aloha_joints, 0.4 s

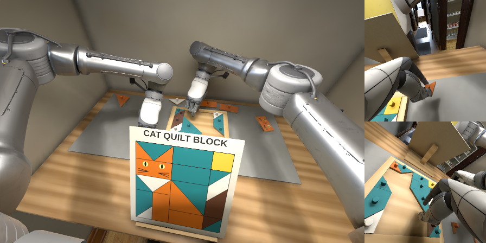R joints 89 15 -75 46 126 -98 -114, 659 36 80, 3 9 -100, -95 31 0, 11, tips 15 31 134, 16 70 136, 7 47 75, -11 44 70. L joints 88 54 -89 107 129 -98 -91, 484 238 91, -10 37 -93, 97 26 0, 2, tips 16 -37 134, 17 -62 135, 7 -47 74, -11 -45 65. Torso joints 639. Base. Camera 137 15 543, 69 11 -71, 16 -99 0
[1.536, 0.942, -1.556, 1.862, 2.252, -1.717, -1.585, 0.02, 0.016, -0.037, 0.134, 0.017, -0.062, 0.135, 0.007, -0.047, 0.074, -0.011, -0.045, 0.065, 1.558, 0.259, -1.311, 0.796, 2.205, -1.712, -1.996, 0.10, 0.015, 0.031, 0.134, 0.016, 0.070, 0.136, 0.007, 0.047, 0.075, -0.011, 0.044, 0.070, 0.639, 0.000, 0.000, 0.000]

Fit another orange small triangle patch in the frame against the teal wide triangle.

[1.566, 0.709, -1.506, 1.667, 2.354, -1.618, -1.374, 0.00, 0.017, -0.042, 0.132, 0.018, -0.056, 0.134, 0.007, -0.047, 0.072, -0.011, -0.045, 0.064, 1.512, 0.389, -1.290, 0.747, 2.244, -1.359, -1.813, 0.10, 0.015, 0.032, 0.134, 0.016, 0.069, 0.136, 0.007, 0.047, 0.078, -0.011, 0.043, 0.071, 0.638, 0.000, 0.000, 0.000]
